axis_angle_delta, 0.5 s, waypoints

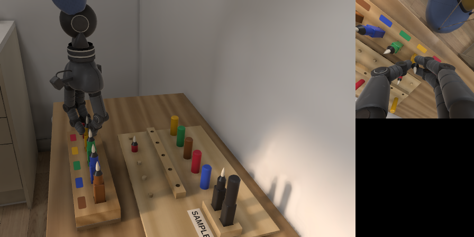R 578 47 111, 0 0 -100, -74 67 0, 3, tips 0 -17 177, 15 8 175, -15 8 175. Camera 718 -651 517, 11 87 -47, 99 -9 6

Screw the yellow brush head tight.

position: -0.1 0.0 0.1; rotation: 0.01 0.00 -1.00 32.4; gripper: 0.0; thumb: 0.0 1.7 -0.5; index: 0.0 -1.1 -0.4; middle: 0.0 -1.2 -0.3
